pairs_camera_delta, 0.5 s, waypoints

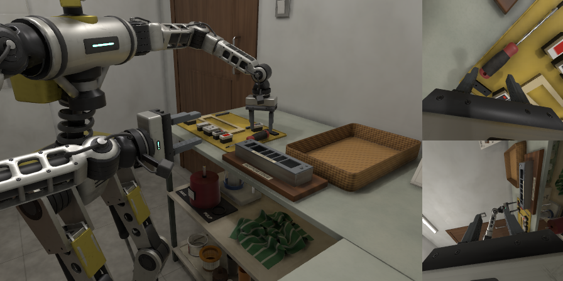R -35 -26 645, 74 -27 61, 2 93 38, 48. L 196 -54 1174, 6 92 40, -91 -12 41, 62. Base. Camera 1246, -2 -93 -37

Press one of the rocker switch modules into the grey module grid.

R: position x=+0 y=+0 z=+0 rotation rx=+0.0 ry=+0.0 rz=-0.1 | L: position x=+0 y=-12 z=+13 rotation rx=-2.7 ry=-39.8 rz=-16.7 | base forward=+0 left=+0 turn_left=+0.0
